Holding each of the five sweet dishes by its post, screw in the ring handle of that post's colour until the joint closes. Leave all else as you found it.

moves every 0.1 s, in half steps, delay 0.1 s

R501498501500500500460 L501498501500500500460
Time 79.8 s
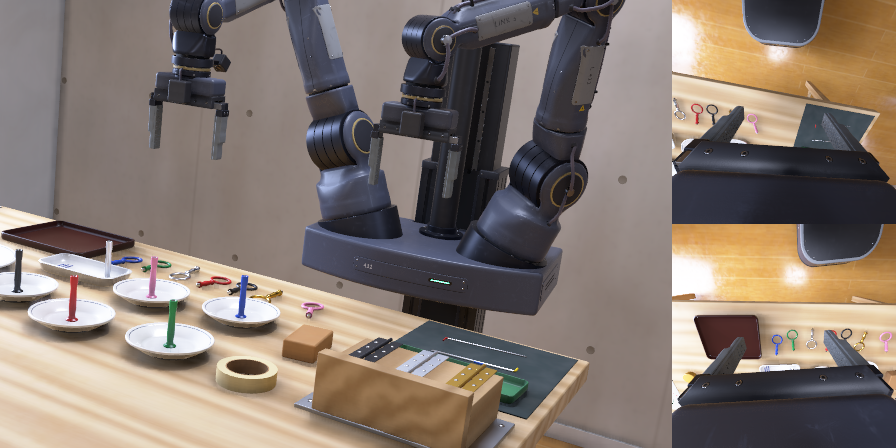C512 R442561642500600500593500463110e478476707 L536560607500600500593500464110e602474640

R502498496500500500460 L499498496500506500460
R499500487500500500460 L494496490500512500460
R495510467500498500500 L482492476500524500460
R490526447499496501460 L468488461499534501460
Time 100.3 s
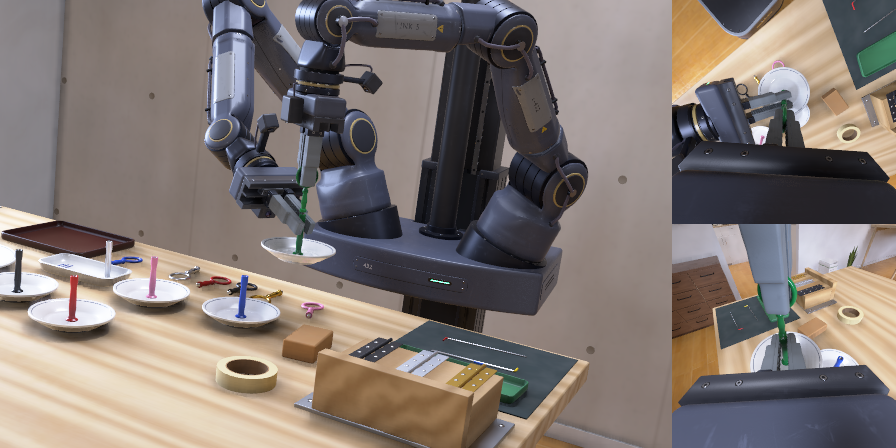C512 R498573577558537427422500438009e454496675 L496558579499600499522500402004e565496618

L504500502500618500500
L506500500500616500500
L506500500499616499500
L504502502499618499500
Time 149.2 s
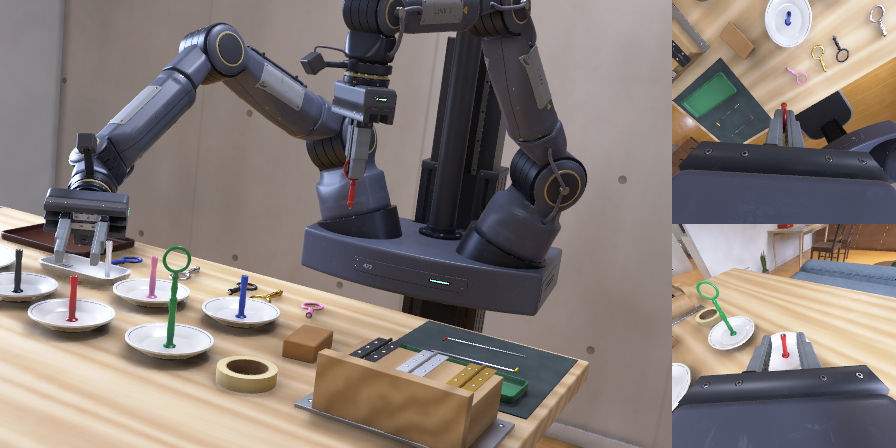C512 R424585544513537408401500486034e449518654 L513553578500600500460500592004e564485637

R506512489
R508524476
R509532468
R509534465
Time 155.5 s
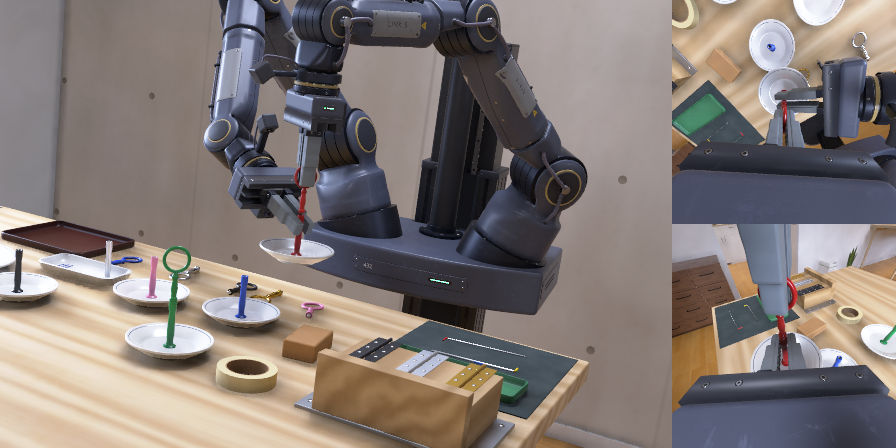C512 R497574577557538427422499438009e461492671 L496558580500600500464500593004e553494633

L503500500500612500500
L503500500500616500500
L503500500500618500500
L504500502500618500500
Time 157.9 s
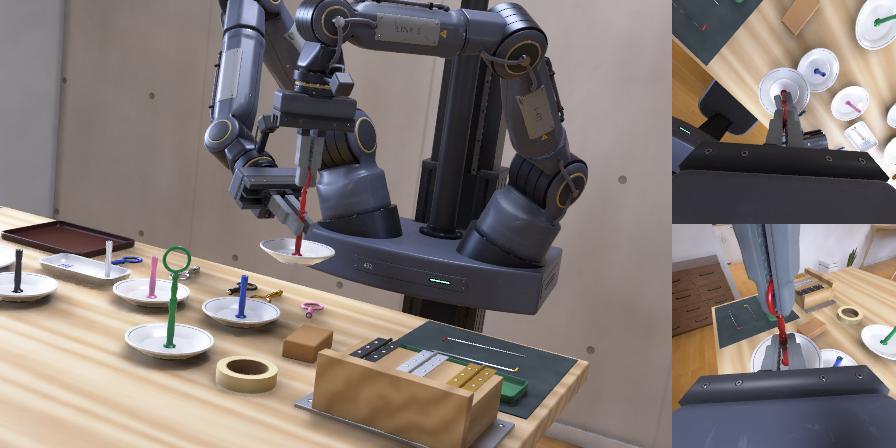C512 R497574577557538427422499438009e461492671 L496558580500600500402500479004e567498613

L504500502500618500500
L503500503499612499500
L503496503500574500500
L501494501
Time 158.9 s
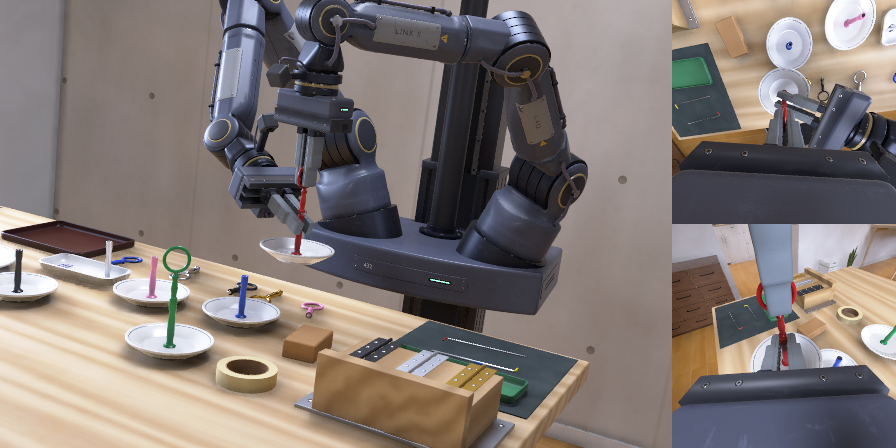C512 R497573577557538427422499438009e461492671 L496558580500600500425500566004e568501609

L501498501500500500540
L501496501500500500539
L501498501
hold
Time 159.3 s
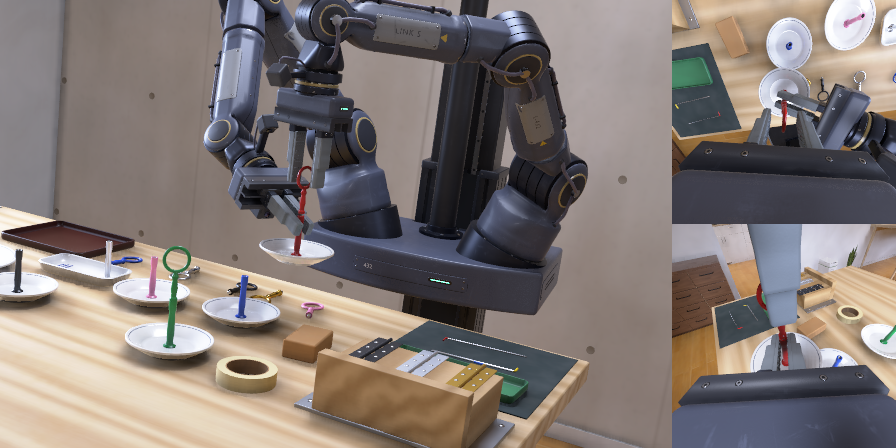C512 R497574577557538427422499438009e461492671 L495558579500600500425500566044e568501609

hold
hold
L504500502
L504500502500476500500
L501500501500430500500
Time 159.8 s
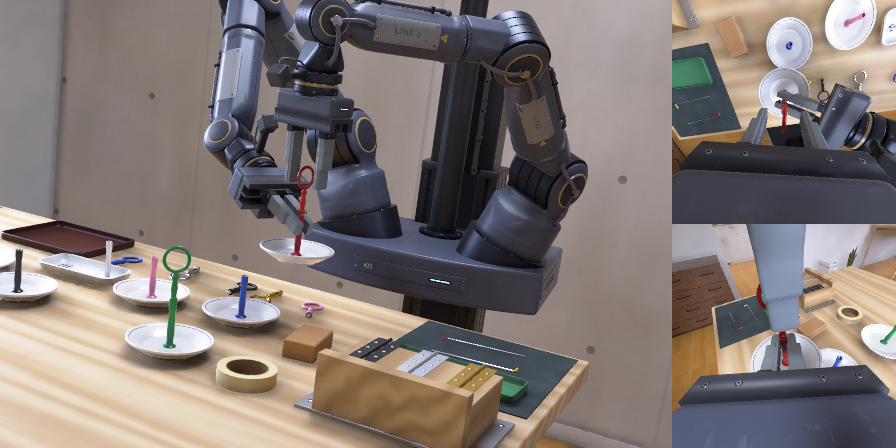C512 R497574577557538427422499438009e461492671 L496558579500600500422500562046e568501609

L501498501499396501500
L501498501499386501500
L504498502500384500500
L503498503501384501500
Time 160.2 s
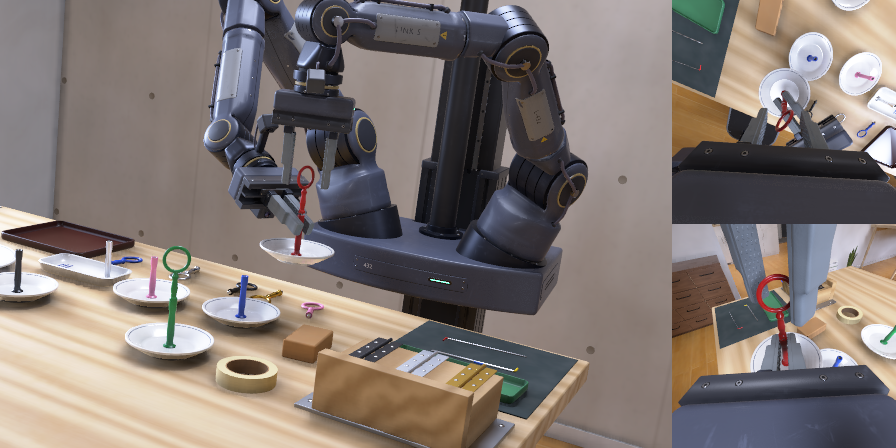C512 R497573577557538427422499438009e461492671 L496558580500600500401500490046e567499613

L503498500500382500500
L501498501500384500500
L501498501500380500500
L503498503500382500500
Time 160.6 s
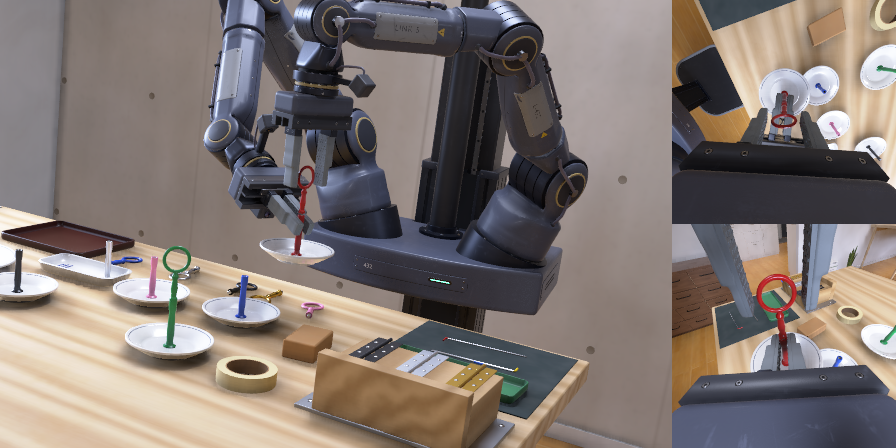C512 R497574577557538427422499438009e461492671 L495558580500600500441500420046e565497616

L504498502500380500500
L503498500500384500500
L503498500499384501500
L501500501500382503500
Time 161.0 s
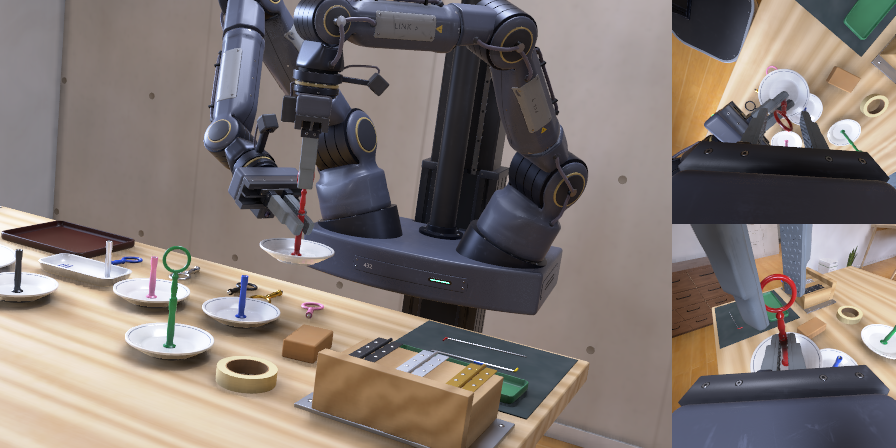C512 R497574577557538427422499438009e461492671 L496558579500600500521500402046e563495620

L503498503501384501500
L503498503501382501500
L501498501500384500500
L503498500500384500500
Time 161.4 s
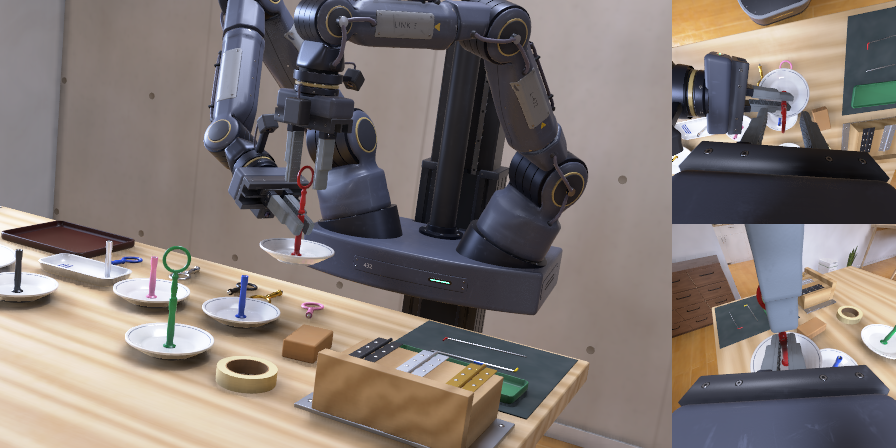C512 R497573577557538427422499438009e461492671 L496558580500600500587500450046e561494623

L503498500500384500500
L504500502501382501500
L503500503501382501500
L503498503500382500500
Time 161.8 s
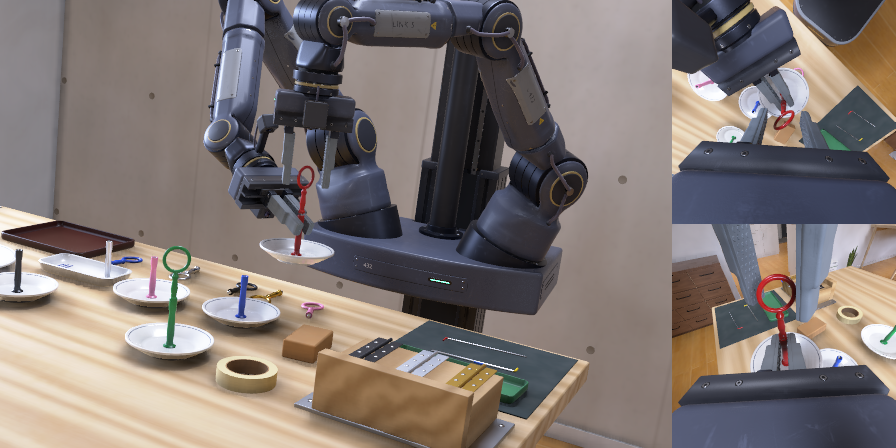C512 R497574577557538427422499438009e461492671 L496558580500600500598500520046e559494626

L501498501500382500500
L503498500499384501500
L503498500499382501500
L503498503500384500500
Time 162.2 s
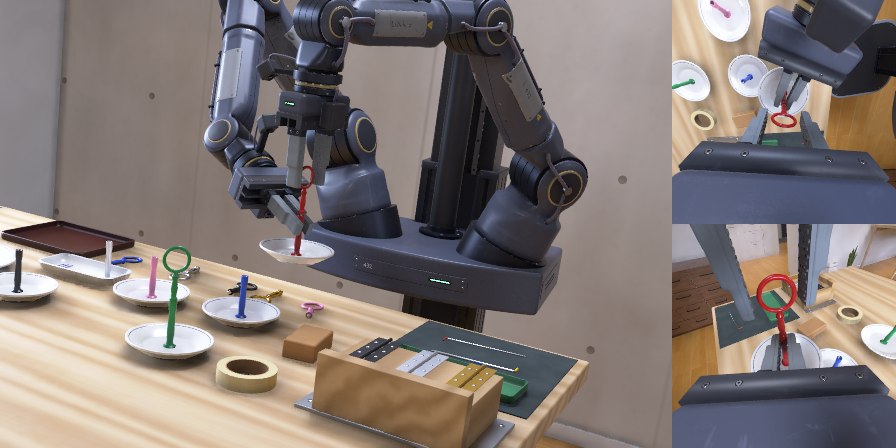C512 R497574577557538427422499438009e461492671 L496558579500600500550500586046e556494629

L503498500501384501460
L503498500501382501460
L504498502500408500460
L503498503500452500500
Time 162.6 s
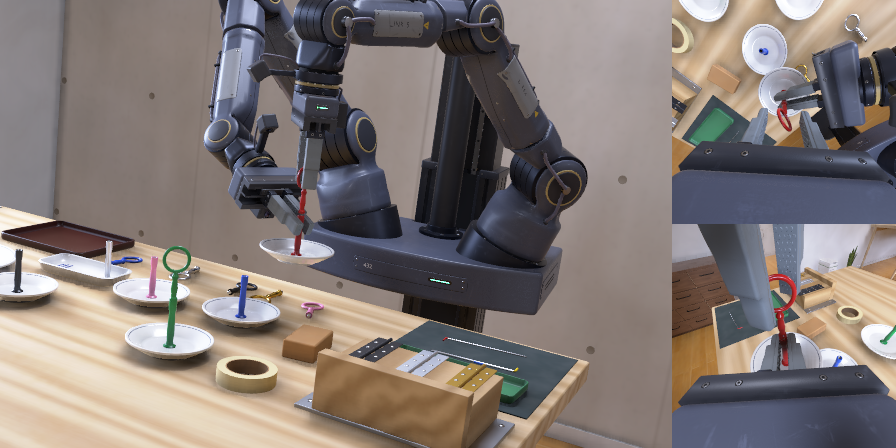C512 R497574577557538427422499438009e461492671 L496558579500600500471500596037e553494633

L501500501500486500470
L503500500
hold
hold
hold
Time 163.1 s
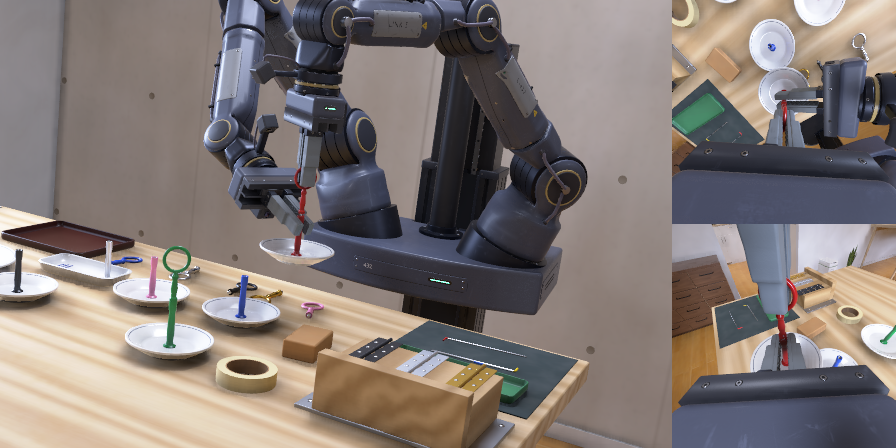C512 R497574577557538427422499438009e461492671 L496558579500600500459500591004e552494634

L501498501499548501500
L503500500499594501500
L504500502500618500500
L504500502500614500500
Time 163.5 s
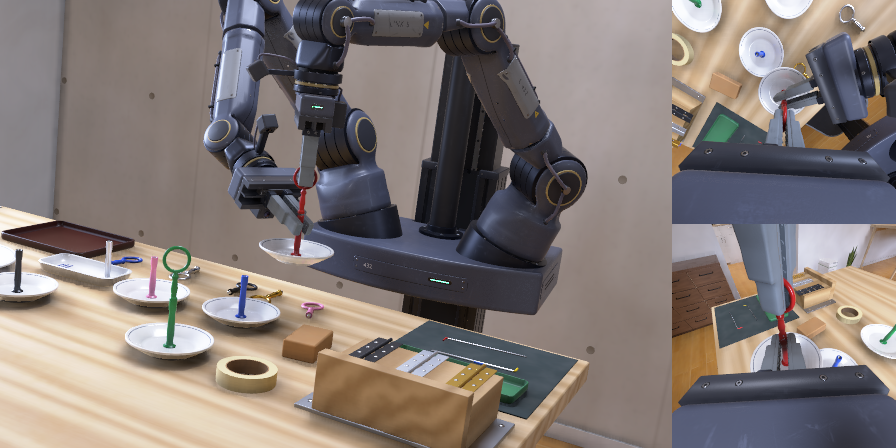C512 R497574577557538427422499438009e461492671 L496558580500600500501500600004e554494633

L501498501500616500500
L501500501500616500500
L503500503500618500500
L504500502500618500500
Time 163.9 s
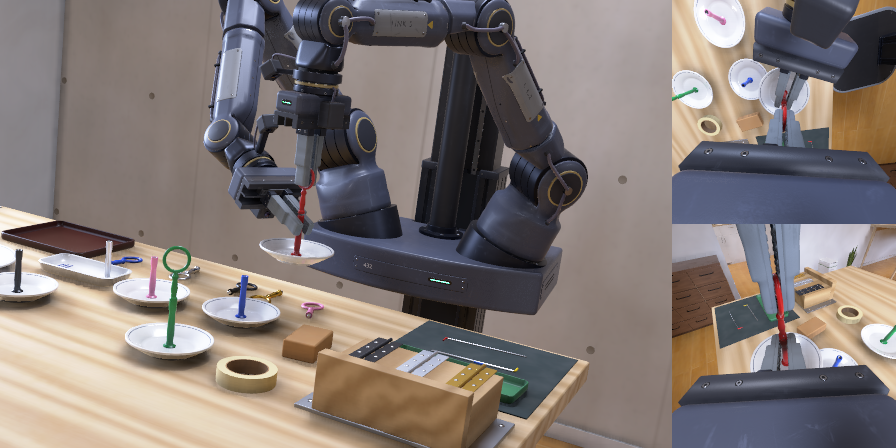C512 R497574577557538427422499438009e461492671 L496558579500600499580501560004e558493628

L504498502501618499500
L503500503501616499500
L503500503500618500500
L503500503500620500500
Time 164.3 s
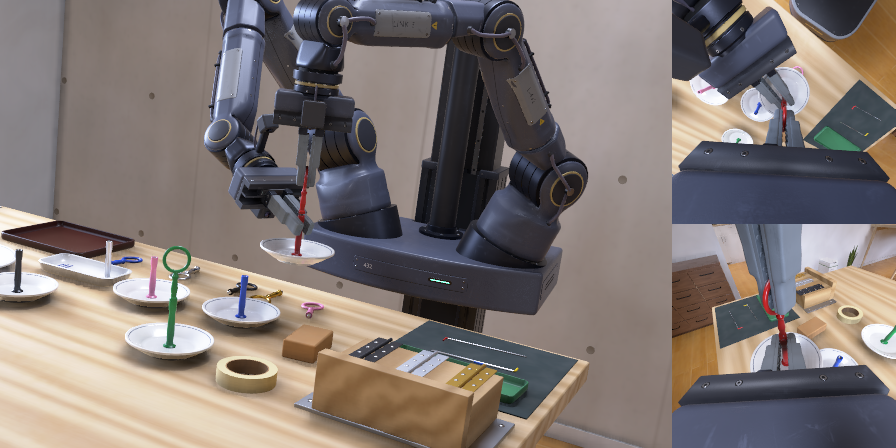C512 R497574577557538427422499438009e461492671 L495558579500600499598500480004e561494624

L504500502501616499500
L504500502501614499500
L504500502501616499500
L503500503499618499500
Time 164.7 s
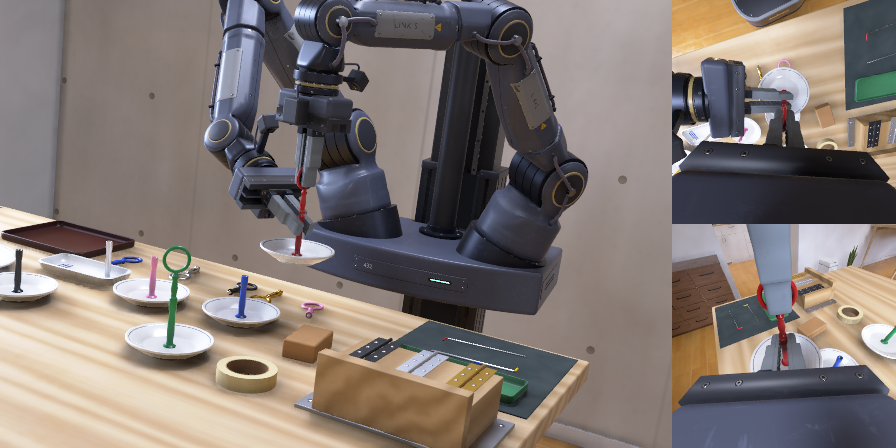C512 R497574577557538427422499438009e461492671 L495558579499600500561500420004e563494621

L504500502499618499500
L504500502500618497500
L504500502500616497500
L504500502499616499500
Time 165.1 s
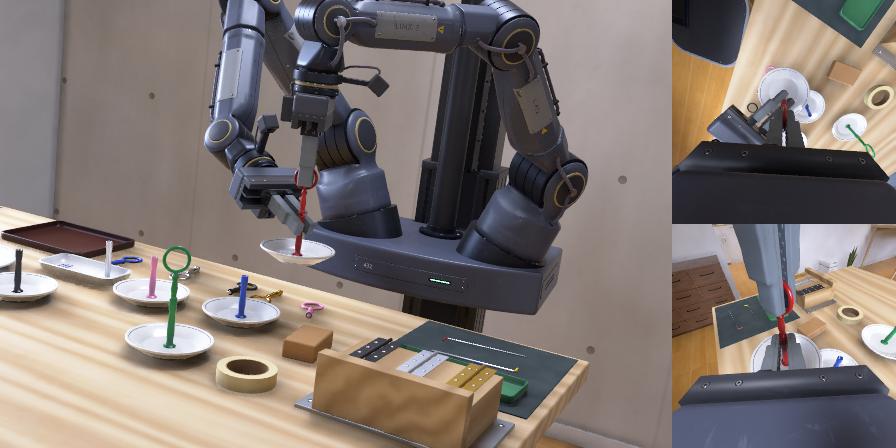C512 R498574577558538427422499438009e461492671 L495558579500600500481500402004e565496618

L504500502500618500500
L504500502500618500500
L504500502499616499500
L504500502499618499500
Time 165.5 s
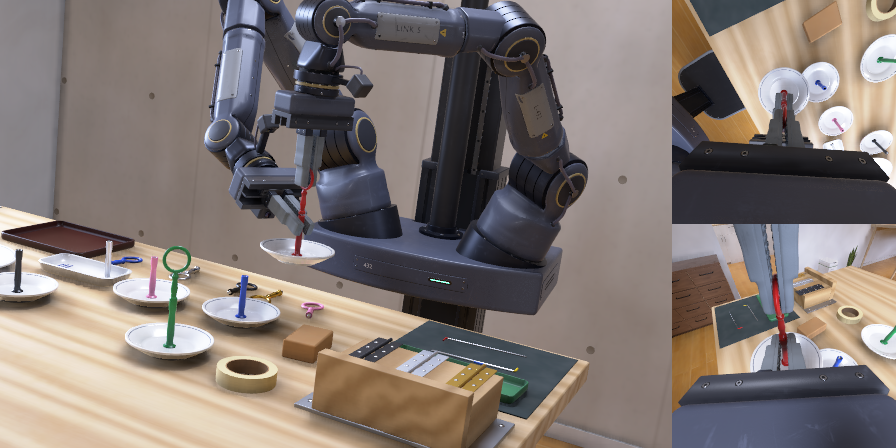C512 R497574577557538427422499438009e461492671 L496558580499600500410499457004e567498614

L503500500499616499500
L503500500500616500500
L503500500500618500500
L503500500500610500540
